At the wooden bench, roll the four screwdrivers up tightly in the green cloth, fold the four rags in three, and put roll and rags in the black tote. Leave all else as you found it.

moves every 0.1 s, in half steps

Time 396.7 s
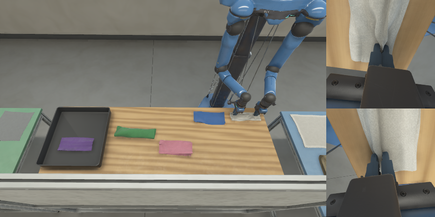C558 R654821441500600500500500400015e621762514 L698820440500600500500500600004e727763514

R500504494 L502504488
R500504492500500500510 L502502488500500500533
R498504492 L502502490
R500504492500500502506 L500502490500500500513
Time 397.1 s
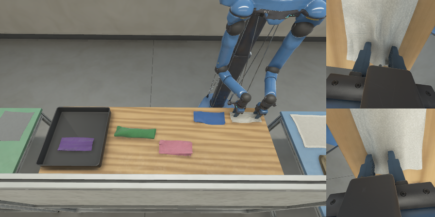C558 R654821440500600500500500400029e622762513 L698821437500600500501500600037e726762512

R500504492 L500502490
R500504494500500500505 L500502490500500500507
R500504492 L500502490
L500502492
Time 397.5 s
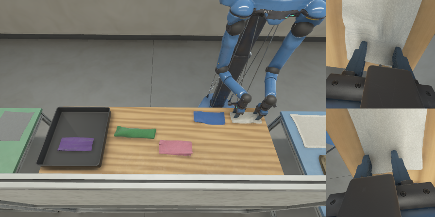C558 R654821438500600500499500400040e622762512 L698821436500600500501500600051e726762510

R498506496 L500504494
hold
hold
R500502500 L500500498
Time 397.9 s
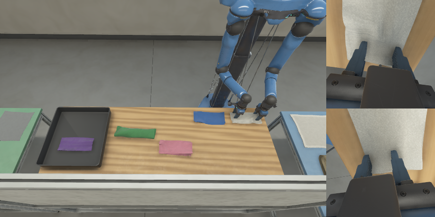C558 R654821438500600500499500400040e623762511 L698821435500600500501500600051e726762510

R500500500 L500498498
R498492498502498500500 L500492498
R498484498 L500486498
R500482498 L500484498
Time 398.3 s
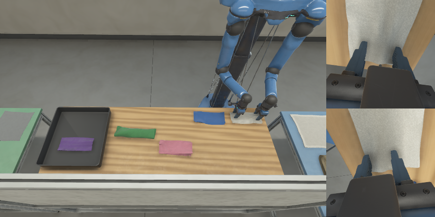C558 R654818438500600500500500400040e623762511 L698819434500600500501500600051e726762510

R502486498500500500503 L500486500
R500490496 L500488498
R500490492500500500505 L500490494
R500492484 L500492490502498500500
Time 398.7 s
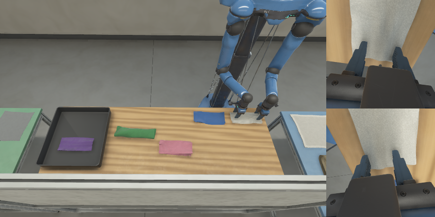C558 R654816436500600500500500400045e623762510 L698816434500600500501500600051e725762509

R500492478 L500492484
R499494472 L502494478
R499496466500500500504 L501494472
R499496462 L501496468
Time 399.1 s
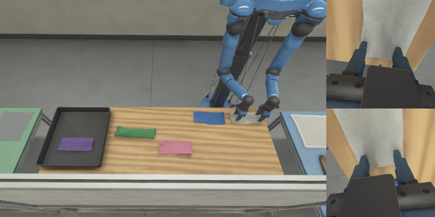C558 R654815430500600501500501400049e625761505 L698815428500600500500500600051e724762505

R499496460 L499496466
R499498468 L499498474
R500500480 L500498484
R500500492
